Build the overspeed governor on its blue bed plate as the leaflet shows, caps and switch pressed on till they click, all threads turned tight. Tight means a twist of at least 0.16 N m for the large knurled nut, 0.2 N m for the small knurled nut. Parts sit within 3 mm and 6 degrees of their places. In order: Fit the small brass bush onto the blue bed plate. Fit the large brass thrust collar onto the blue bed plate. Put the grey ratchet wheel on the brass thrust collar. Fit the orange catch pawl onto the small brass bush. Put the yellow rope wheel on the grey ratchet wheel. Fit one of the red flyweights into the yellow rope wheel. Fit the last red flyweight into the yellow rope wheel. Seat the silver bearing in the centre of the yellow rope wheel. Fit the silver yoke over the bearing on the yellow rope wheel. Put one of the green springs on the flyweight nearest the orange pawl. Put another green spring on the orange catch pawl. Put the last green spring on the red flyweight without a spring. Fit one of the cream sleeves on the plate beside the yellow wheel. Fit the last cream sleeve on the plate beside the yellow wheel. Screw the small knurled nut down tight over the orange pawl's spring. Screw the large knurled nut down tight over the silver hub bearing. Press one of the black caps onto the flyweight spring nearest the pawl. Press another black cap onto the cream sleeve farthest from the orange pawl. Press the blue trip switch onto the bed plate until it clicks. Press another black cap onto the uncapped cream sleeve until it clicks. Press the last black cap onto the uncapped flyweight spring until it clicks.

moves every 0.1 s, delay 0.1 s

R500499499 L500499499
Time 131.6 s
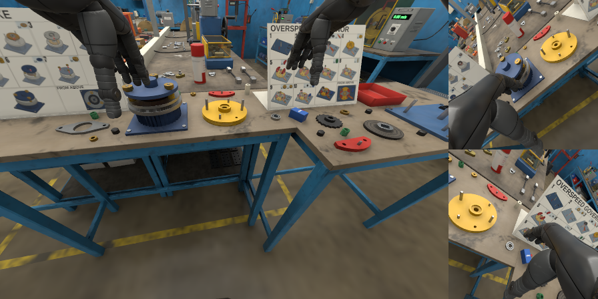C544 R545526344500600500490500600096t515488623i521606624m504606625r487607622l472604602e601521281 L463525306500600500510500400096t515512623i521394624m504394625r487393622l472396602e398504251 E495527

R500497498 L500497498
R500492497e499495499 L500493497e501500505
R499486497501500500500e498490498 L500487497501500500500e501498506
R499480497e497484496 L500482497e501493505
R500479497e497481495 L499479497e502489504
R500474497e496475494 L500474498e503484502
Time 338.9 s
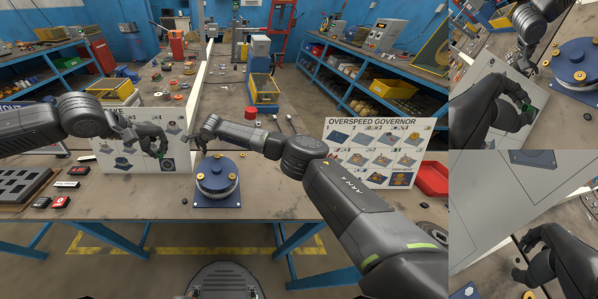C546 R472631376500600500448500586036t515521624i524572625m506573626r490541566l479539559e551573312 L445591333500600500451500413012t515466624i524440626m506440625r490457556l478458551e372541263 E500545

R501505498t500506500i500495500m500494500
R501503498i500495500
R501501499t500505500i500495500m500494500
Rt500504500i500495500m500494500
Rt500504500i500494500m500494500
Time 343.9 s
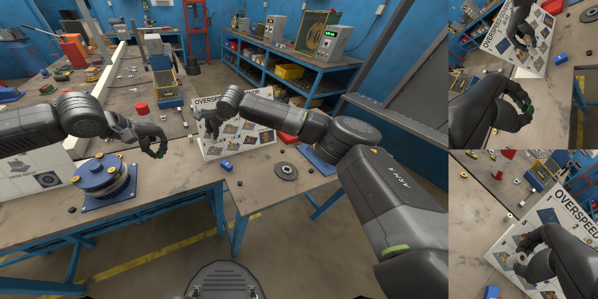C546 R488603371500600500448500585015t515531624i524561625m506562626r490543556l478542551e573560314 L445592333501600500451500413012t515467625i524440626m507440625r490457556l478458551e374541263 E500545

B509448463
B510440457
B511437455
B511434453
B511435453
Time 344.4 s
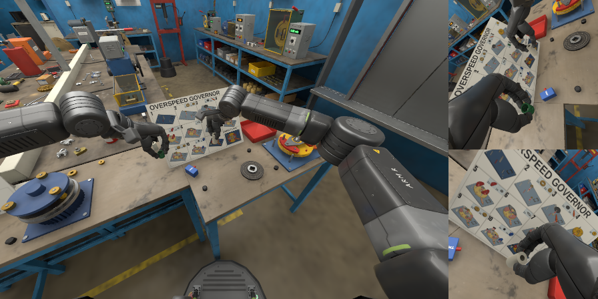C546 R488603371499600500448500585015t515531624i524561625m506562626r490543556l478542551e572560313 L445591333499600500451499413012t515467625i524440626m507440625r490457556l478458551e371541263 E500545

B510437454
B510442457
B509449463
B508458470
B506468477
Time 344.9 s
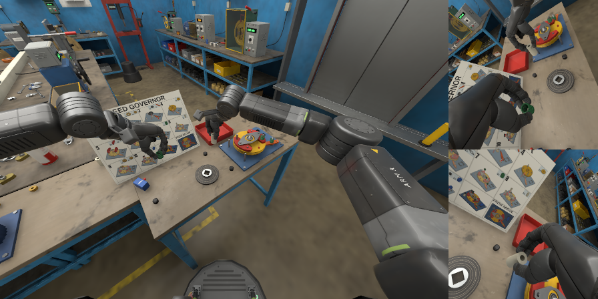C546 R487603371499600500448500585015t515531624i523561625m506562626r490543556l478542551e570560313 L444591333499600500451499413012t515467625i524440626m507440625r490457556l478458551e370541262 E500545

B504480485
hold
hold
hold
hold
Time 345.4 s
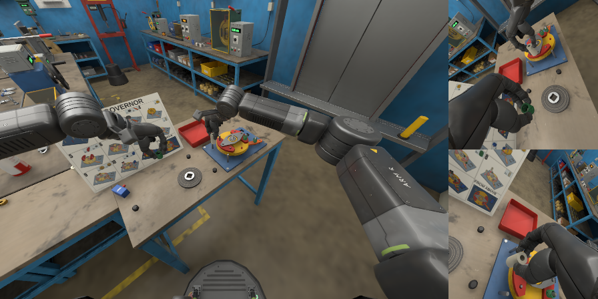C546 R487603371499600500448500585015t515531624i523561625m506562626r490543556l478542551e570560313 L444591333500600500451500413012t515467625i524440626m507440625r490457556l478458551e370541262 E500545

hold
Lt504486495i497510496
hold
hold
hold
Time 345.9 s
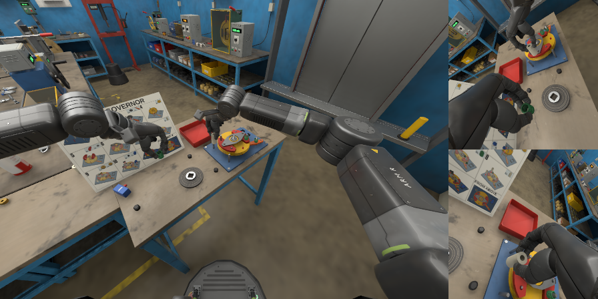C546 R488603371500600500448500585015t515531624i523561625m506562626r490543556l478542551e571560313 L445591333500600500451500413012t515467624i524440626m507440625r490457556l478458551e371541263 E500545

R514493491500501500500 L510497510
R531488483500502500500 L522497523500499500500
R550490475500504500500 L536502536500497500500
R560496469500505500500 L542510543500496500500
R563500466500506501500e560500473 L544515546501496500500e541495550
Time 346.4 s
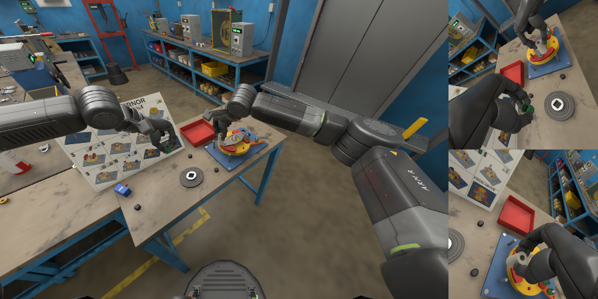C546 R499600366500600500450500587015t515531624i524561625m506562626r490543556l478542551e583559311 L452592342500600499453499412012t516467624i523440626m507440625r490457556l478458551e378538273 E500545

R560502465500506500500e556499469 L544516548501495500500
R545509472499504500500 L542515547501495500500
R529515481 L541516547501495500500t502486496m500504498
R514512491499501500500 L542516548501495500500
L542517549501495499500e559512533
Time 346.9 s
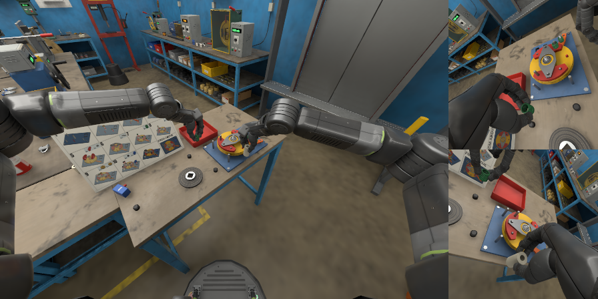C546 R523603352499600500457499590015t515531624i523561625m506562626r490543556l478542551e606561298 L472600366500600499460499408012t516467624i523440626m507440625r490457556l478458551e400538297 E500545

L541517547501495499500
R500499498 L538518543502496500500
L529520531502497500500
L518521520
L506514509
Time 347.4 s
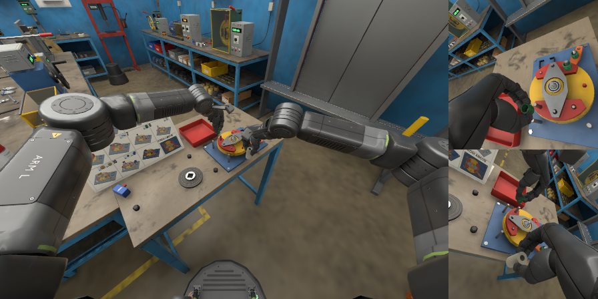C546 R524605351499600500458500591015t515531624i523561625m506562626r490543556l478542551e607561296 L492610388500600499466499406012t515467624i523440626m507440625r490457556l478458551e428547310 E500545

L500505503501499500500
hold
hold
hold
L499499498501500498500t501486496i499510497
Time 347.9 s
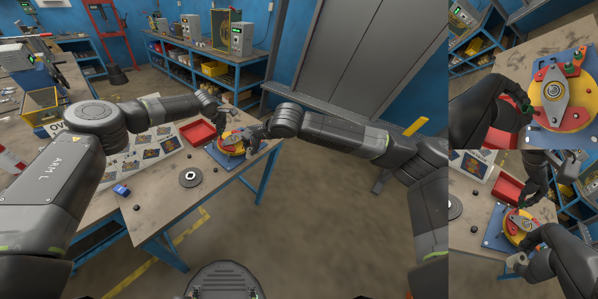C546 R524605351499600500458500591015t515531624i523561625m506562626r490543556l478542551e608561297 L494613391500600500468500405012t515467624i523440626m507440625r490457556l478458551e432550311 E500545

L498501497501500497500
L498503497501500498500
L498504498
L499504499
L500505499
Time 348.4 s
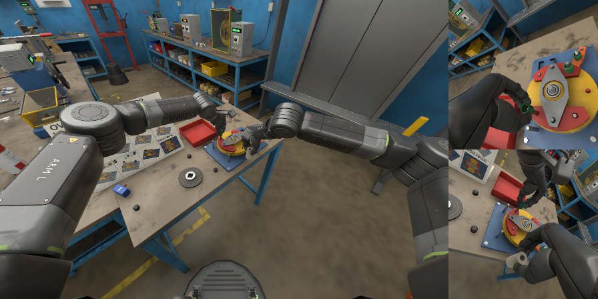C546 R524605351499600500458500591015t515531624i523561625m506562626r490543556l478542551e608561297 L493615391502600501468502405012t514467624i525441626m507439625r490457556l478458551e430551311 E500545

L500508499
L499511499t504486495
L499514499
L499513499
L499509498
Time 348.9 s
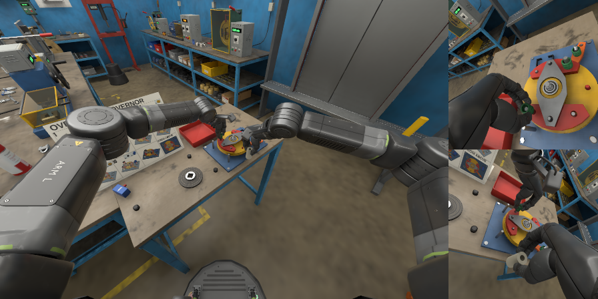C546 R524605351499600500458500591015t515531624i523561625m506562626r490543556l478542551e607561297 L493621391502600501468502405012t514467624i525441626m507439625r490457556l478458551e431555311 E500545

L499504498
L499501499
hold
hold
hold
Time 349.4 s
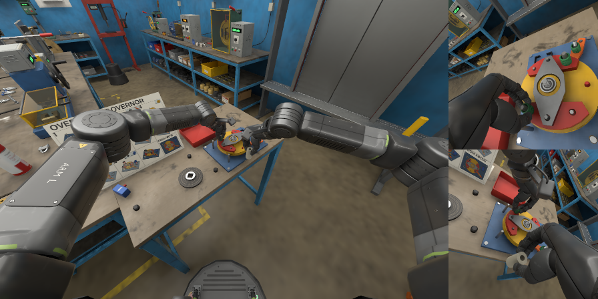C546 R524605351499600500458500591015t515531624i523561625m506562626r490543556l478542551e607561297 L493623391502600501467502405012t514467624i525441626m507439625r490457556l478458551e431556311 E500545

L500498498t502493498i498505498m500503499
Lt500501500i500501500m500501500
L499498499i500499500m500499500
L499497499t500501500i500498500m500498500
Rt500515495i500494498m499493498 L499492499t500501500i500498500m500497500e501494500
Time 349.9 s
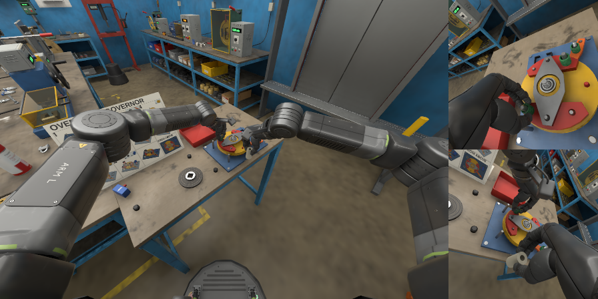C546 R524605351499600500458500591015t515531624i523561625m506562626r490543556l478542551e608561297 L493623391502600501468502405014t514469624i525440626m507439625r490457556l478458551e431556311 E500545

R498498500500499500500 L499487498t500499500i500501500m500499500
R489498507500491500500 L496481496t500505500i500494500m500495500r500500501l500500501
R479499515500481499500 L492479492t501510500i499489499m500491500r500502504
R471503521500472499500 L483480486500499500500t501509500r500501503l501502505
R468509523500466500500 L474487478500498500500r500502506l500502504
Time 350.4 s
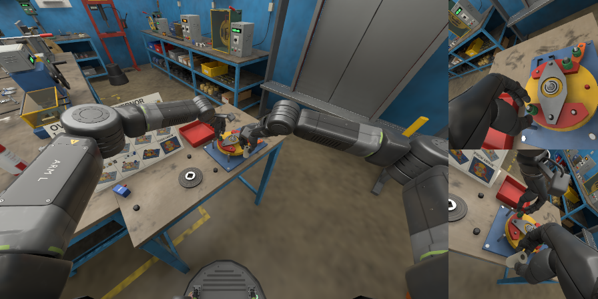C546 R520605354500600499447500585014t514532624i525561625m505562626r490543556l478542551e604561299 L492617390502600501468502405026t514473624i525433626m507432625r490458557l478458552e428551311 E500545

R469514522500464501500t503513496i498493498m500492497 L466494470500496500500i500499500l500501502e460484487
R471517521501464501500 L460497464500496500500r500500504l501501503
R477519516501470501500 L455499458499495500500r500500502
R484521510501478500500 L451500455499494500500r500500502l501501503
R492514505501488500500 L448499452499493500500r500500502
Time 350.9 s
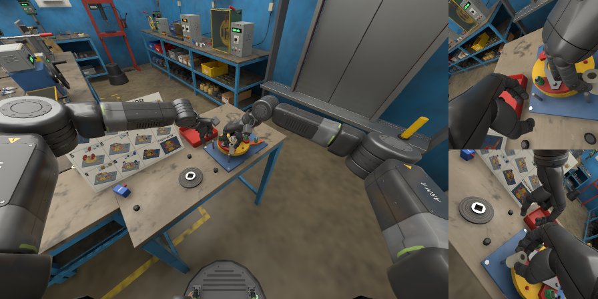C546 R506612365500600499409501542014t515532624i525562626m505562626r490543556l478542551e588567307 L476613374502600502474502404036t515478624i524428625m507428625r490459564l479461558e408545302 E500545

L446500450499493500500e449497461
L444500449499492501500
R501499498501500500500 L443500451499492501500
R501499499 L439500457499491501500
L436500465499491500500
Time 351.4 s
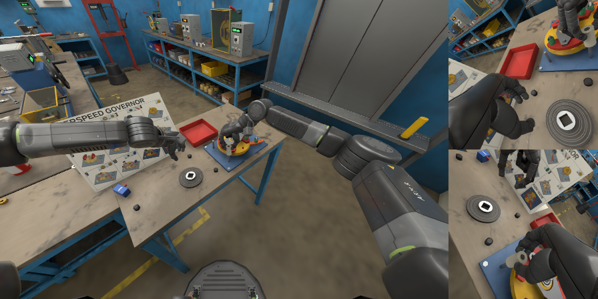C546 R504616366500600500405500532014t515532624i525562626m505562626r490543556l478542551e584570308 L449613350502600502486502401036t515479624i524428625m507428625r490460566l479461559e382544281 E500545

L431500472499490500500e468509440
L429500478499490501500
L429500482499490501500
L428500483499490501500
Ri498492497 L429499483499491500500
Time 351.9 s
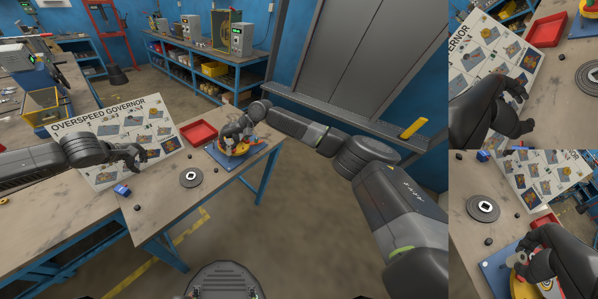C546 R504617367500600500405500532014t515532624i525562626m505562626r490543556l478542551e585570309 L415614336502600502503502400036t515479624i524428625m507428625r490460566l479461559e366550250 E500545

L429499483499491501500
L429499483500490501500
L429499483500490501500e501513463
L429499483500491500500e502514469
L430499484500491500500
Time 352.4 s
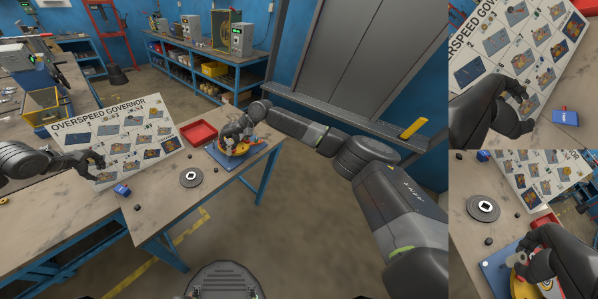C546 R505617367500600500405500532014t515532624i524561625m505561626r490543556l478542551e585570309 L378614328501600501520501402036t515479624i524428625m507428625r490460566l479461559e364557227 E500545

L429499490500491501500
L431499500499492501500
L443498524499493501500
L455499546500493501500
L468503561500493501500
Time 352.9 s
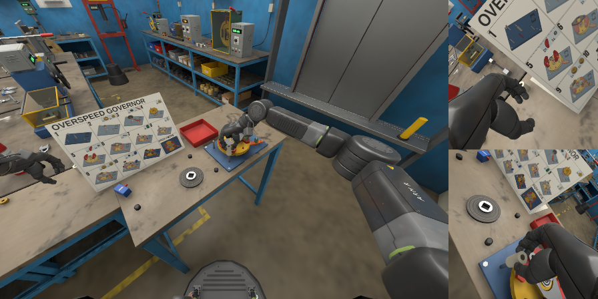C546 R505616367500600500405500532014t515532624i524561625m505561626r490543556l478542551e585570309 L341614329501600500535500406036t515479624i524428625m507428625r490460566l479461559e364555234 E500545

Rt503513496m500492496 L476511561500494501500
L485521547500495501500
L492529527e513505544
L498521510501498501500e507505522
L501509502e503502509
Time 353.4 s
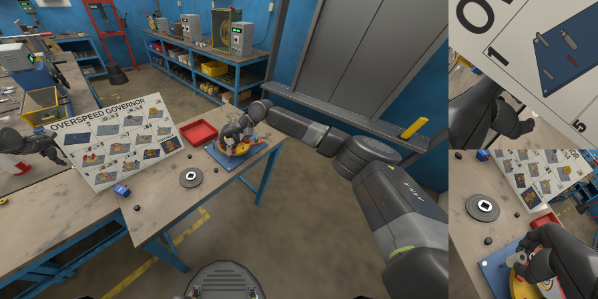C546 R505617367500600500405500532014t516531624i524561625m505561625r490543556l478542551e585570308 L331622350501600499542499409036t515479624i524428625m507428625r490460566l479461559e369553257 E500545

hold
hold
hold
hold
hold
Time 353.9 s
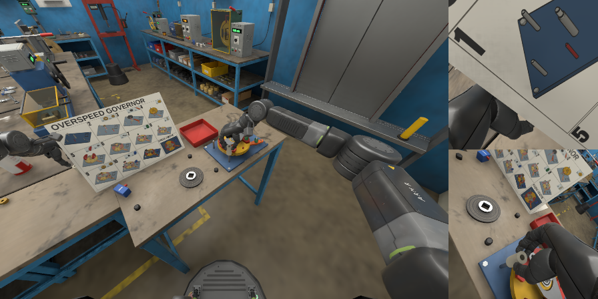C546 R505616367500600500405500532014t516531624i524561625m505561625r490543556l478542551e585570309 L331625351501600500543500410036t515479624i524428625m507428625r490460566l479461559e370553260 E500545

R502499499 L503498499
hold
hold
L502498499
hold
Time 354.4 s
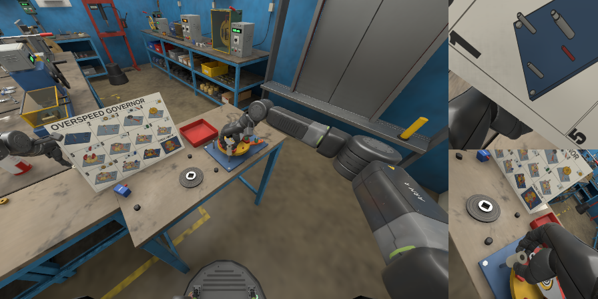C546 R505616367500600500405500532014t516531624i524561625m505561625r490543556l478542551e585570308 L331625351501600500543500410036t515479624i524428625m507428625r490460566l479461559e370553260 E500545

hold
R502500500501500501500t500514496i498491498m501494498
R503501500502500501500
R503503499502500501500
R501505499
R501506499
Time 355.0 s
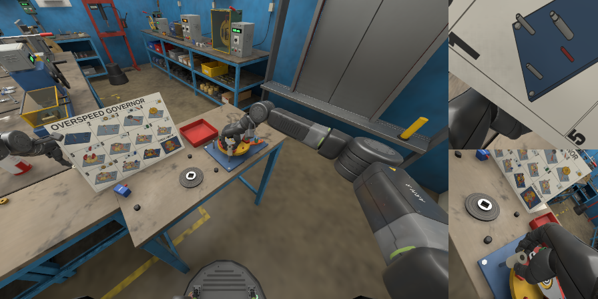C546 R506618367499600502405499532015t514531624i524561626m506561626r490543556l478542551e586571308 L331625351501600500543500410036t515479624i524428625m507428625r490460566l479461559e370553260 E500545

R501506499 L501500499
R501512498 L501506498500500501500
R501519498t503514496m500492497 L501512498
R501524499e497509499 L501516498
R501521500e498508498 L501515498
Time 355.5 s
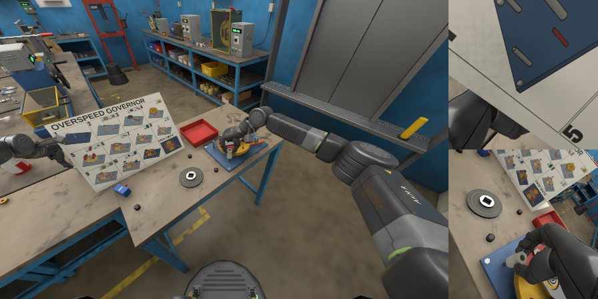C546 R505623367499600502405499531015t515531624i524561626m506561626r490543556l478542551e586573308 L331629351500600500543500410036t515479624i524428625m507428625r490460566l479461559e370554260 E500545

R501519498e497508499 L501511498
R501517499e496508499 L501508498t500498500i500502500m500503500
R501510499 L501505499t500495500i500504500m500505500
R501505499 L501502499i500504500
Lt500496500i500504500m500505500
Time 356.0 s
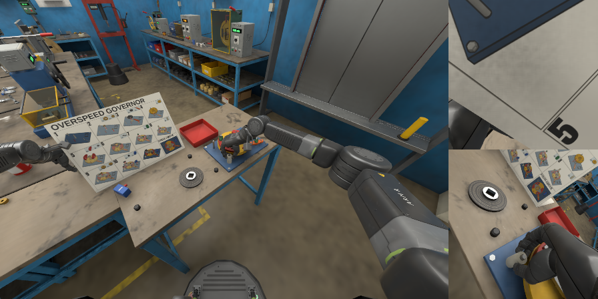C546 R505631367499600502405498531015t516531624i524561626m506560626r490543556l478542551e585577307 L331634351500600500543500410030t515475624i524431625m507431625r490460566l479461559e370556262 E500545

Lt500497500i500504500m500505500
R501502499 Lt500497500i500504500m500505500
Lt500496500i500504500m500505500
Lt500496500i500504500m500505500
Lt500501500i500504500m499500500
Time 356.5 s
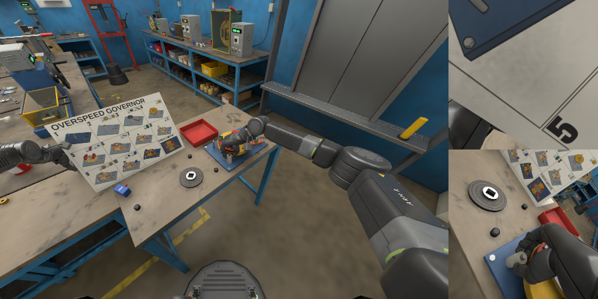C546 R505632367499600502405498531015t516531624i524561626m506560626r490543556l478542551e585577307 L331634351500600500543500410019t515471624i524437625m507438626r490460566l479461559e370557262 E500545

Li500505500
Lt500496499i499501500m500503499
L501499499t501489498i499501499m500506498r500500498l500499499
R501501499t501507499i499496499m500497499 L501496499t501490498m500505499r500500497l500500497
Rt500499500i500499500m500499500 L501491499t501490498i500503499
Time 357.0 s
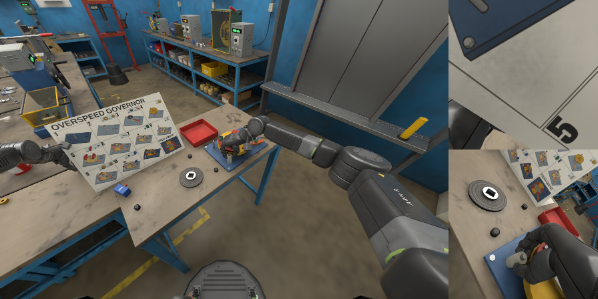C546 R505632368499600502405498531015t516531624i524561626m506560626r490543556l478542551e585577307 L331634351500600500543500410017t515471624i524438625m506439625r490459565l479461558e370557263 E500545

R501500499i500501500m500501500 L502483499t501490498i499504499m500506498r500500497l501499497
Rt500499500i500502500m500502500 L502476499t501490497i499505498r500500497
R502497498t500499500i500503500m500503500 L503468498m500507497l501499498
R501491498t500498500i500503500m500503500 L504462496500501500500t500490497r500500497l500500498
R502483498t500494500i499508500m500509500r500499504l500499501 L508461488l500500498
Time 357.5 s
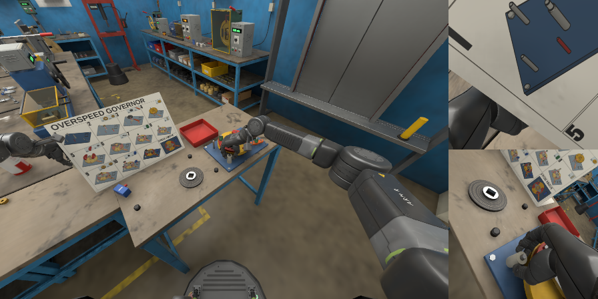C546 R506631367499600502405499531020t516528625i525564626m506563626r490543556l478542551e585577307 L331624350500600500543500410017t516470624i523438625m506439626r490460561l479460554e369554259 E500545

R503476498t500496500i499506500m500506500r500499503l501498505 L516463477500501500500
R510474493500503500500t500498500r500498507l500499504 L524473463500501500500t500489497r500499498l500499498
R520476485500506500500r500499504l500499503 L532484452500502500500t500487497m499507497r500499498
R532481477500509500500l500500502 L540494446499503500500t500486496i499506499m499508497
R540485473499511500500r500500502e544488478 L547498446499503500500r499499499l500499499e501525442
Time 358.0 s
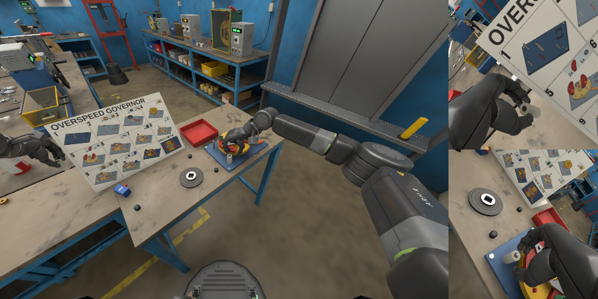C546 R513620362499600502408499538031t515524625i524570626m506569626r490541562l478540556e596572304 L344611332499600501540501408016t515470624i524438625m506439626r490459557l478459551e365555232 E500545

R540493473499512500500i500499500l501500502 L557499459499503499500e502520457
R533504478499510500500i500499499m500500499r500500502 L566500480500503499500r500499499e502509480
R522508485499506500500r500500502l500500502 L571501499499503499500e500498506
R510506494 L573502511499503499500
L572501517499503500500
